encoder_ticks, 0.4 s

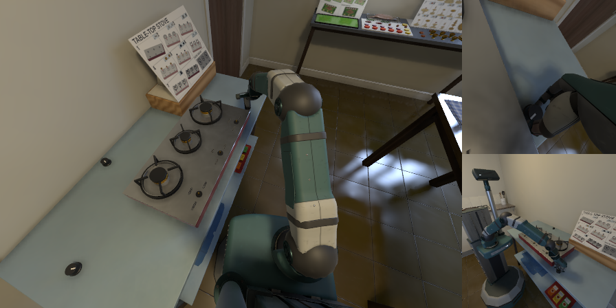R joints -15 49 73 34 0, 703 191 21, -20 -6 -98, 94 26 -21, 17, tips 15 24 125, 15 69 126, 6 44 74. Torso joints 479. Base. Camera 9 183 658, 54 8 -84, 14 -99 0
1874,2600,2874,2433,2047,17,15,24,125,15,69,126,6,44,74,479,0,0,2048

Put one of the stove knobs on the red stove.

1875,2592,2872,2443,2046,0,16,36,122,16,59,123,6,44,69,479,0,0,2048
